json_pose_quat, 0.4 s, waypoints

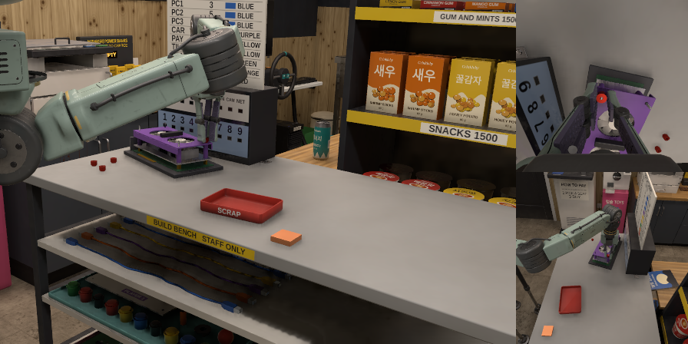R 761 146 91, 0 0 -100, -100 -9 0, 14. Base. Camera -123 -876 400, 69 66 -29, 70 -72 4
{"arm": {"position": [0.761, 0.146, 0.091], "rotation": [0.001, 0.738, -0.675, 0.001], "gripper": 0.014}, "base": [0.000, 0.000, 0.000]}

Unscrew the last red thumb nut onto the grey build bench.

{"arm": {"rotation": [-0.002, 0.807, -0.591, -0.002], "gripper": 0.008}}
